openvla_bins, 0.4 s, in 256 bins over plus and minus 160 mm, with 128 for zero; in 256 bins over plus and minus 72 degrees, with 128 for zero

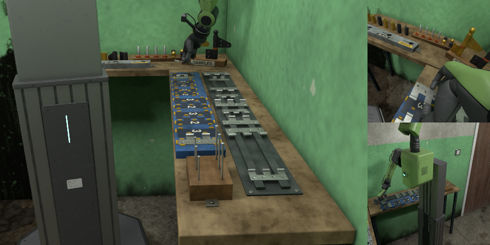R 0 -232 1503, -32 93 21, -11 -26 96, 21, tips 17 22 107, 17 71 108, 6 44 67, -10 41 59. Base. Camera 406, 0 -93 -37

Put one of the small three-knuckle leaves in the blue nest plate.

123 155 126 130 138 116 46 128 128 128 128 128 128 128 128 128 128 128 128 128 128 128
